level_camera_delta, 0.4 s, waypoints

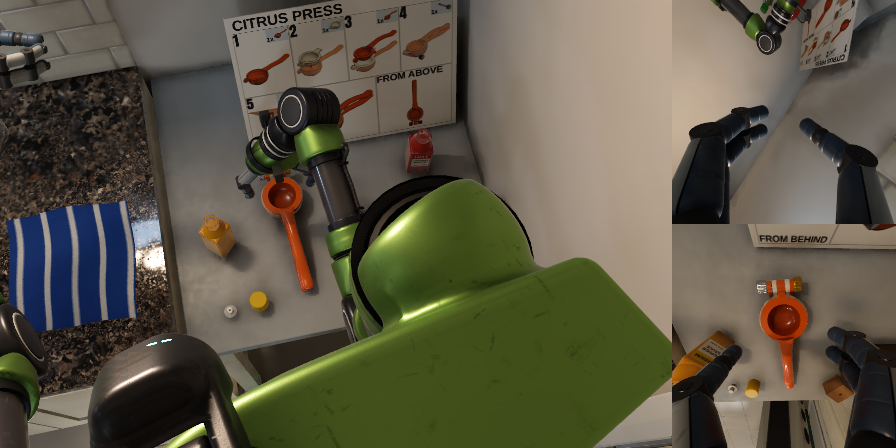R -103 1231 509, 3 100 -3, 96 -2 29, 94, tips 0 -56 145, 12 55 147, -12 55 147. L -398 832 535, 91 27 31, -40 45 79, 34, tips 0 26 145, 12 -25 146, -12 -25 146. Base. Camera 1347, 0 94 33, 100 0 0

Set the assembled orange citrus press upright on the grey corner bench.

done
